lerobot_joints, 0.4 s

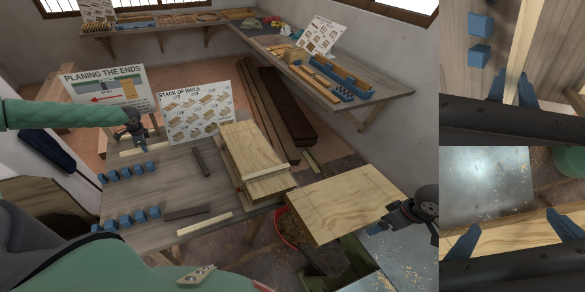R joints 70 86 -101 127 68 -66 12, 484 -473 920, 0 0 -100, -57 82 0, 110. L joints 83 78 -114 109 77 -61 -21, 599 548 881, 1 0 -100, 82 57 1, 21. Torso joints 823. Base. Head 16 49. Camera 133 23 1580, 63 18 -76, 27 -96 0
{"right_j1.pos": 70.2, "right_j2.pos": 85.6, "right_j3.pos": -101.4, "right_j4.pos": 127.5, "right_j5.pos": 68.2, "right_j6.pos": -66.4, "right_j7.pos": 11.6, "right_grip.pos": 100, "left_j1.pos": 82.9, "left_j2.pos": 77.7, "left_j3.pos": -114.2, "left_j4.pos": 108.8, "left_j5.pos": 76.9, "left_j6.pos": -60.7, "left_j7.pos": -20.7, "left_grip.pos": 19, "t1.pos": 823.3, "forward.pos": 0.0, "left.pos": 0.0, "turn_left.pos": 0.0, "pan.pos": 15.9, "tilt.pos": 48.8}

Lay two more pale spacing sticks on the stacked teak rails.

{"right_j1.pos": 70.1, "right_j2.pos": 85.6, "right_j3.pos": -101.4, "right_j4.pos": 127.4, "right_j5.pos": 68.1, "right_j6.pos": -66.3, "right_j7.pos": 11.7, "right_grip.pos": 100, "left_j1.pos": 84.7, "left_j2.pos": 68.4, "left_j3.pos": -113.4, "left_j4.pos": 110.2, "left_j5.pos": 74.7, "left_j6.pos": -63.9, "left_j7.pos": -7.9, "left_grip.pos": 0, "t1.pos": 824.5, "forward.pos": 0.0, "left.pos": 0.1, "turn_left.pos": 0.1, "pan.pos": 15.8, "tilt.pos": 48.7}
